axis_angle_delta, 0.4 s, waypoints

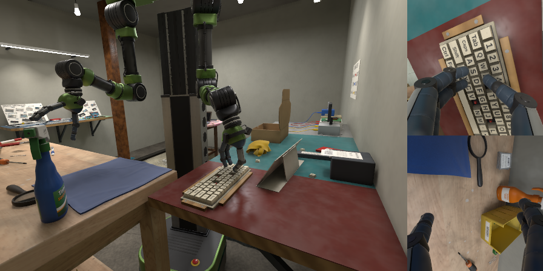R 472 -263 195, 64 -7 -77, 76 -9 64, 126, tips 0 -75 146, 12 74 147, -12 74 147. L 319 373 44, -22 -13 -97, 58 78 -24, 22, tips 0 21 146, 12 -18 146, -12 -18 147. Base. Camera 978 506 296, -92 -33 -21, -33 94 -4

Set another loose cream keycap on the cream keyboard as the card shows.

right position: 0.1 0.1 0.0; rotation: 0.04 0.84 -0.54 0.4; index: 0.0 0.0 0.0; middle: 0.0 0.0 0.0
left position: -3.9 3.6 4.3; rotation: 0.11 0.50 0.86 16.5; gripper: 2.3; thumb: 0.0 0.1 -0.1; index: 0.0 -0.2 0.0; middle: 0.0 -0.1 -0.1
base: 0.0 0.0 0.0
